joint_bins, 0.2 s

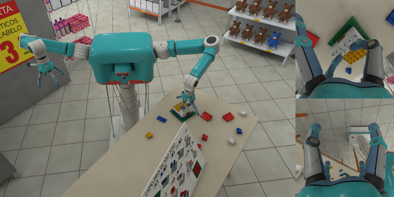R joints 127 102 -92 117 122 -105 -93, 327 -393 326, 0 0 -100, -70 71 0, 126, tips 0 -73 123, 72 0 123, 0 72 123, -72 0 123. L joints 82 98 -90 124 -84 70 -14, 358 413 83, -1 0 -100, 57 -82 0, 27, tips 0 24 111, 96 0 108, 0 -16 111, -96 0 109. Torso joints 346. Base. Camera 1345 169 1137, -71 -1 -70, 2 100 -3

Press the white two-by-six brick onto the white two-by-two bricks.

128 128 128 128 128 128 128 255 128 128 128 128 128 128 128 128 128 128 128 128 127 128 128 129 127 127 129 36 128 126 128 128 128 128 128 130 128 128 128 128 128 128 128 128
